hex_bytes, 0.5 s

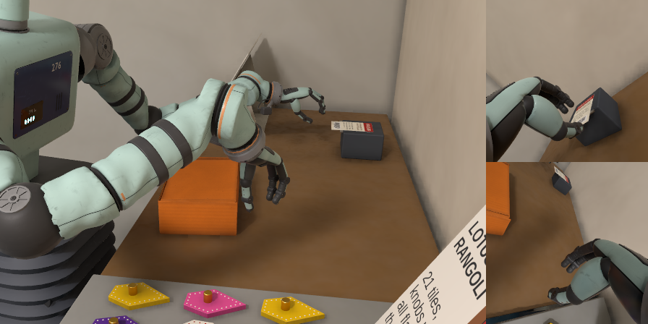R 37 394 796, 0 100 1, 74 -1 68, 37, tips 13 14 105, 18 64 105, 4 64 106. L 204 435 1401, 62 78 11, -77 63 -15, 26, tips 12 -20 104, 18 -59 105, 3 -58 105. Base. Camera 556, 1 38 92, 100 -2 0

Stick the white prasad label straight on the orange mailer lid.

8038057FF80080080089D8008008008008008008008008006807A58CD8397E47E2AB6800800800800800800800800800800800800
